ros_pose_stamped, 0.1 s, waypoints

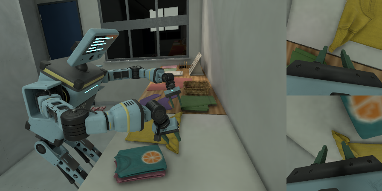R 672 -205 78, 32 36 -88, -95 6 -32, 47. L 674 238 76, 31 -38 -87, -95 -5 -31, 44. Base. Camera 724 -956 556, -22 92 -31, 97 21 -7
right_pose: {position: {x: 0.6722, y: -0.2051, z: 0.0780}, orientation: {x: -0.685, y: 0.685, z: 0.018, w: 0.248}}
right_gripper: {position: 0.0466}
left_pose: {position: {x: 0.6740, y: 0.2382, z: 0.0761}, orientation: {x: 0.680, y: -0.688, z: 0.252, w: 0.023}}
left_gripper: {position: 0.0439}
base: {forward: 0.0000, left: 0.0000, turn_left: 0.000}

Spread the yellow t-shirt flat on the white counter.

right_pose: {position: {x: 0.6422, y: -0.1613, z: 0.0858}, orientation: {x: -0.687, y: 0.687, z: -0.008, w: 0.237}}
left_pose: {position: {x: 0.6427, y: 0.1948, z: 0.0856}, orientation: {x: 0.685, y: -0.688, z: 0.240, w: -0.001}}
base: {forward: 0.0001, left: 0.0000, turn_left: 0.000}
